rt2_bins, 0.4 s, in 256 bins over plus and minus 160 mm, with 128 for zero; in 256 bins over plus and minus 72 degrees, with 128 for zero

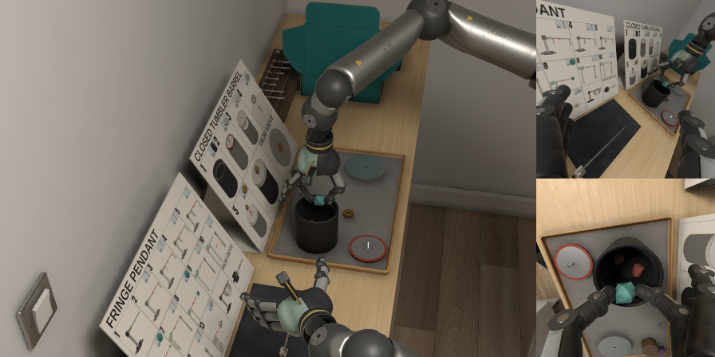R 582 -10 134, -1 -1 -100, 100 1 -1, 22, tips 0 -20 145, 23 81 144, 0 19 146, -23 84 143. L 547 361 242, 55 -75 -36, -70 -65 30, 126, tips 0 76 145, 23 -74 147, 0 -74 147, -23 -74 147. Base. Camera 273 1233 1249, 25 -73 -64, -95 -30 -3

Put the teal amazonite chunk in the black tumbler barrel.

0 130 133 126 128 128 128 242 128 128 128 128 128 128 128 127 128 128 126 129 128 128 128 128 128 128 0 128 128 128 128 128 128 128 128 128 128 128 128 128 128 128
